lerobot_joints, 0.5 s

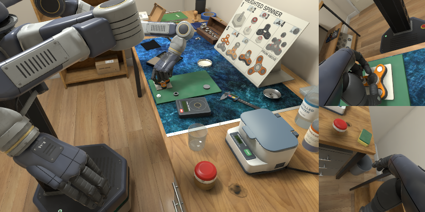R joints 11 100 89 124 -65 -100 -112, 267 -471 187, 0 0 -100, 94 -34 0, 96, tips 15 -12 123, 21 106 124, 4 106 125, -13 107 122, -28 104 102. L joints 13 60 -55 48 77 -111 -117, 489 102 28, 0 0 -100, 85 53 0, 12, tips 17 -28 106, 17 -66 108, 7 -45 63, -10 -43 56, -22 -42 51. Torso joints 503. Base. Camera 429 -732 594, 3 76 -65, 100 -9 -5
{"right_j1.pos": 10.6, "right_j2.pos": 100.0, "right_j3.pos": 89.4, "right_j4.pos": 123.7, "right_j5.pos": -64.8, "right_j6.pos": -100.0, "right_j7.pos": -112.4, "right_grip.pos": 100, "right_thumb_x.pos": 15.0, "right_thumb_y.pos": -12.0, "right_thumb_z.pos": 123.1, "right_index_x.pos": 21.1, "right_index_y.pos": 105.7, "right_index_z.pos": 124.2, "right_middle_x.pos": 4.0, "right_middle_y.pos": 106.3, "right_middle_z.pos": 125.3, "right_ring_x.pos": -12.5, "right_ring_y.pos": 106.7, "right_ring_z.pos": 121.6, "right_little_x.pos": -28.2, "right_little_y.pos": 104.4, "right_little_z.pos": 102.2, "left_j1.pos": 13.4, "left_j2.pos": 59.8, "left_j3.pos": -54.6, "left_j4.pos": 48.0, "left_j5.pos": 77.3, "left_j6.pos": -111.4, "left_j7.pos": -117.4, "left_grip.pos": 13, "left_thumb_x.pos": 17.0, "left_thumb_y.pos": -27.8, "left_thumb_z.pos": 106.3, "left_index_x.pos": 17.4, "left_index_y.pos": -65.8, "left_index_z.pos": 107.7, "left_middle_x.pos": 6.5, "left_middle_y.pos": -44.6, "left_middle_z.pos": 63.2, "left_ring_x.pos": -10.0, "left_ring_y.pos": -42.5, "left_ring_z.pos": 55.9, "left_little_x.pos": -21.9, "left_little_y.pos": -41.9, "left_little_z.pos": 50.8, "t1.pos": 502.9, "forward.pos": 0.0, "left.pos": 0.0, "turn_left.pos": 0.0}

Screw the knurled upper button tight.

{"right_j1.pos": 10.7, "right_j2.pos": 100.1, "right_j3.pos": 89.3, "right_j4.pos": 123.7, "right_j5.pos": -65.0, "right_j6.pos": -100.1, "right_j7.pos": -112.4, "right_grip.pos": 100, "right_thumb_x.pos": 14.9, "right_thumb_y.pos": -12.0, "right_thumb_z.pos": 123.1, "right_index_x.pos": 21.1, "right_index_y.pos": 105.6, "right_index_z.pos": 124.3, "right_middle_x.pos": 3.9, "right_middle_y.pos": 106.3, "right_middle_z.pos": 125.3, "right_ring_x.pos": -12.6, "right_ring_y.pos": 106.7, "right_ring_z.pos": 121.6, "right_little_x.pos": -28.2, "right_little_y.pos": 104.3, "right_little_z.pos": 102.2, "left_j1.pos": 21.4, "left_j2.pos": 53.4, "left_j3.pos": -51.9, "left_j4.pos": 59.4, "left_j5.pos": 76.5, "left_j6.pos": -103.1, "left_j7.pos": -95.2, "left_grip.pos": 18, "left_thumb_x.pos": 17.0, "left_thumb_y.pos": -24.8, "left_thumb_z.pos": 106.3, "left_index_x.pos": 17.4, "left_index_y.pos": -68.5, "left_index_z.pos": 107.6, "left_middle_x.pos": 6.6, "left_middle_y.pos": -44.6, "left_middle_z.pos": 63.1, "left_ring_x.pos": -9.7, "left_ring_y.pos": -42.2, "left_ring_z.pos": 55.9, "left_little_x.pos": -21.4, "left_little_y.pos": -41.5, "left_little_z.pos": 51.2, "t1.pos": 502.4, "forward.pos": -0.1, "left.pos": 0.2, "turn_left.pos": 0.0}
